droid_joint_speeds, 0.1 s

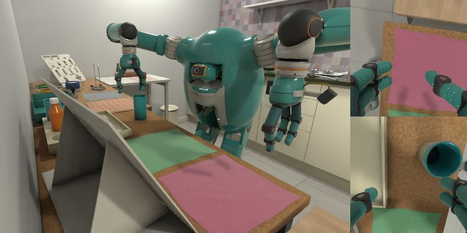R joints 101 87 -68 133 -77 87 79, 369 -237 963, 1 0 -100, -99 17 -1, 85, tips 0 -52 146, 12 51 147, -12 51 147. L joints 90 93 -68 103 -80 86 20, 469 395 939, 0 -1 -100, 98 -20 0, 45, tips 0 31 145, 12 -30 147, -12 -30 147. Torso joints 429. Base. Camera 947 482 1138, -74 -60 -32, -63 78 1

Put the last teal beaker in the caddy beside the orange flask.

[0.01, 0.00, 0.00, 0.01, 0.00, 0.00, 0.02, 0.32, 0.000, 0.000, 0.000, 0.000, 0.000, 0.000, 0.000, 0.000, 0.000, 0.00, 0.02, 0.00, 0.01, 0.00, -0.01, 0.00, 0.64, 0.000, 0.000, 0.000, 0.000, 0.000, 0.000, 0.000, 0.000, 0.000, 0.000, -0.003, 0.005, -0.04]
